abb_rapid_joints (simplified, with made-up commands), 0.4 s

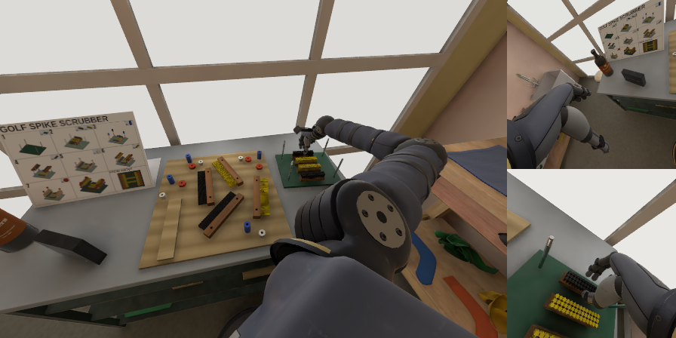R joints 113 110 -124 80 66 -42 31, 321 -765 69, 0 0 -100, 67 -75 0, 28, tips 14 25 125, 24 68 126, 6 68 125, -10 43 56, -22 41 52. L joints 4 118 36 118 110 -79 43, 401 303 462, 0 0 -100, -100 0 0, 96, tips 15 12 123, 21 -106 124, 4 -106 125, -13 -107 122, -28 -104 102. Torso joints 778. Base. Head -52 44. Camera 100 -65 605, 44 -57 -70, -79 -61 0
T_ROB_R: MoveAbsJ [112.9,110.4,-124.5,79.8,65.8,-42.3,30.8], v10, fine, tool0;
T_ROB_R: g_MoveTo 28.1;
T_ROB_R: Set_thumb [14.2,24.9,124.5];
T_ROB_R: Set_index [23.8,68.1,125.6];
T_ROB_R: Set_middle [6.1,67.9,124.7];
T_ROB_R: Set_ring [-10.1,42.6,56.5];
T_ROB_R: Set_little [-21.6,41.1,51.6];
T_ROB_L: MoveAbsJ [3.8,117.8,36.4,118.5,110.3,-79.2,42.7], v10, fine, tool0;
T_ROB_L: g_MoveTo 96.0;
T_ROB_L: Set_thumb [15.0,12.0,123.1];
T_ROB_L: Set_index [21.1,-105.6,124.2];
T_ROB_L: Set_middle [4.0,-106.2,125.3];
T_ROB_L: Set_ring [-12.6,-106.9,121.5];
T_ROB_L: Set_little [-28.2,-104.4,102.2];
Set_torso [777.8];
Set_base [0.0,0.0,0.0];
Set_head [-52.3,44.4];

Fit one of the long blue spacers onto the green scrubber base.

T_ROB_R: MoveAbsJ [113.6,107.2,-114.1,88.1,59.5,-59.2,42.3], v300, fine, tool0;
T_ROB_R: g_MoveTo 30.4;
T_ROB_R: Set_thumb [14.3,24.0,124.7];
T_ROB_R: Set_index [23.8,68.6,125.8];
T_ROB_R: Set_middle [6.1,68.6,124.9];
T_ROB_R: Set_ring [-10.0,41.3,63.3];
T_ROB_R: Set_little [-21.6,39.1,56.6];
T_ROB_L: MoveAbsJ [3.7,118.0,36.4,118.4,110.4,-79.1,42.7], v10, fine, tool0;
